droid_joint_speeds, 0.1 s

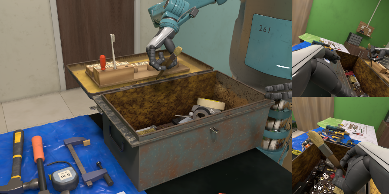R joints 56 48 -52 122 42 -70 88, 513 -130 992, 9 54 -84, 97 -22 -4, 0, tips 18 36 106, 19 53 108, 7 45 63. L joints -9 27 13 134 81 -58 28, 377 159 1005, 1 -92 -39, -99 4 -12, 96, tips 15 12 123, 21 -106 124, 4 -106 125. Torso joints 308. Base. Camera 1090 452 1321, -58 -68 -45, -77 64 2

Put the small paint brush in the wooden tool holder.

[-0.40, 0.59, 0.23, 0.26, -0.32, 0.62, 0.70, 0.99, 0.000, 0.000, 0.000, 0.000, 0.000, 0.000, 0.000, 0.000, 0.000, 0.00, 0.01, 0.01, 0.01, 0.00, 0.00, 0.01, 0.00, 0.000, 0.000, 0.000, 0.000, 0.000, 0.000, 0.000, 0.000, 0.000, -0.004, 0.000, 0.000, 0.00]
